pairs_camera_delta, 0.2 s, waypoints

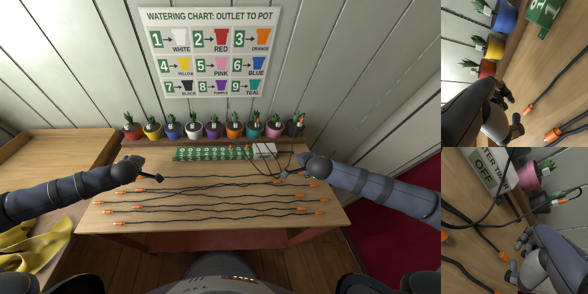R 374 104 659, 43 59 69, -1 -75 66, 9, tips 18 30 106, 18 64 108, 6 43 74, -10 40 66, -21 39 59. L -366 115 638, -48 58 66, 2 75 -66, 10, tips 17 -29 107, 18 -65 108, 7 -44 74, -10 -40 66, -22 -39 59. Base. Head 0 48. Camera 592, 0 -67 -74

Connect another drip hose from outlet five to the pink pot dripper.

R: position x=+3 y=+12 z=+15 rotation rx=+0.0 ry=+2.2 rz=-1.3 grip=+1 thumb thumb_x=+0 thumb_y=+0 thumb_z=+0 index index_x=+0 index_y=+1 index_z=+0 middle middle_x=+0 middle_y=+0 middle_z=-1 ring ring_x=+0 ring_y=+0 ring_z=+0 little little_x=+0 little_y=+0 little_z=-1 | L: position x=-3 y=+13 z=+15 rotation rx=+0.0 ry=-4.1 rz=+4.4 grip=+1 thumb thumb_x=+0 thumb_y=+0 thumb_z=+0 index index_x=+0 index_y=+0 index_z=+0 middle middle_x=+0 middle_y=+0 middle_z=-1 ring ring_x=+0 ring_y=+0 ring_z=+0 little little_x=+0 little_y=+0 little_z=+0 | base forward=+0 left=+0 turn_left=+0.0
